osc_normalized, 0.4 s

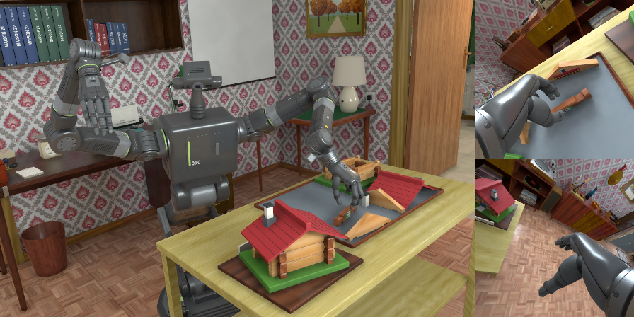R 432 -374 1207, 0 0 -100, 100 0 0, 96, tips 15 -12 123, 21 106 124, 4 106 125, -13 107 122, -28 104 102. L 574 330 863, 0 0 -100, -86 -51 0, 31, tips 15 -24 124, 24 -70 126, 7 -69 125, -10 -40 66, -22 -39 59. Base. Camera 1613 -444 1445, -89 34 -31, 38 92 -7

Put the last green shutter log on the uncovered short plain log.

[0.000, 0.000, 0.000, 0.000, 0.000, 0.000, -1.00, 0.000, 0.000, 0.000, 0.000, 0.000, 0.000, 0.000, 0.000, 0.000, 0.000, 0.000, 0.000, 0.000, 0.000, 0.000, 0.000, -0.001, -0.107, 0.000, 0.000, 0.000, 0.36, 0.000, 0.000, 0.000, 0.000, 0.000, 0.000, 0.000, 0.000, 0.000, 0.000, 0.000, 0.000, 0.000, 0.000, 0.000, 0.000, 0.000, 0.000]
